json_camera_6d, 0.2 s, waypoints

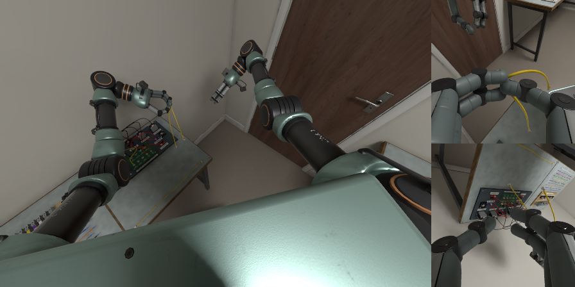R -2 -215 686, -63 64 44, -12 49 -87, 17, tips 0 -18 145, 12 16 147, -12 17 146. L -190 -159 617, 86 20 47, -1 93 -36, 0, tips 0 5 129, 12 -3 131, -12 -3 131. Base. Camera 812, 0 -51 -86
{"right": {"position": [-0.002, -0.215, 0.686], "rotation": [0.771, 0.593, 0.232, -0.116, 0.488, -0.865], "gripper": 0.017, "thumb": [0.000, -0.018, 0.145], "index": [0.012, 0.016, 0.147], "middle": [-0.012, 0.017, 0.146]}, "left": {"position": [-0.190, -0.159, 0.617], "rotation": [0.511, -0.303, -0.804, -0.015, 0.933, -0.360], "gripper": 0.000, "thumb": [0.000, 0.005, 0.129], "index": [0.012, -0.003, 0.131], "middle": [-0.012, -0.003, 0.131]}, "base": [0.000, 0.000, 0.000]}

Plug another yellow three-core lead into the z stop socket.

{"right": {"position": [-0.002, -0.215, 0.686], "rotation": [0.771, 0.593, 0.233, -0.115, 0.488, -0.865], "gripper": 0.017, "thumb": [0.000, -0.018, 0.146], "index": [0.012, 0.016, 0.147], "middle": [-0.012, 0.018, 0.147]}, "left": {"position": [-0.158, -0.196, 0.600], "rotation": [0.433, -0.189, -0.881, -0.084, 0.965, -0.248], "gripper": 0.001, "thumb": [0.000, -0.009, 0.118], "index": [0.012, 0.009, 0.123], "middle": [-0.012, 0.009, 0.122]}, "base": [0.000, 0.000, 0.000]}
